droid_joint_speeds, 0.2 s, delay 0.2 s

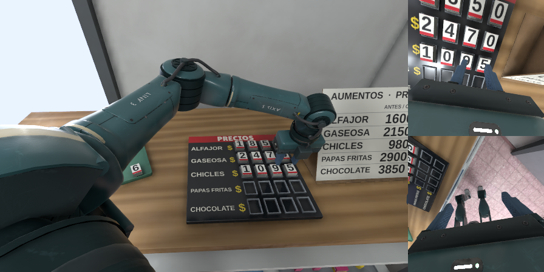R joints 112 38 -91 109 -69 96 -108, 396 -129 273, 0 0 -100, 0 -100 0, 110. L joints 88 22 -101 75 -101 79 99, 569 127 67, 16 13 -98, 68 -73 2, 40. Torso joints 421. Base. Head 40 40. Camera 95 54 509, 59 49 -64, 64 -77 0

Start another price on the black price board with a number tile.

[-0.01, 0.00, -0.01, 0.01, -0.01, -0.01, 0.00, 0.00, 0.12, 0.87, -0.10, 0.91, -0.02, -0.02, 0.16, 0.62, 0.005, 0.000, 0.000, 0.00, 0.00, 0.00]
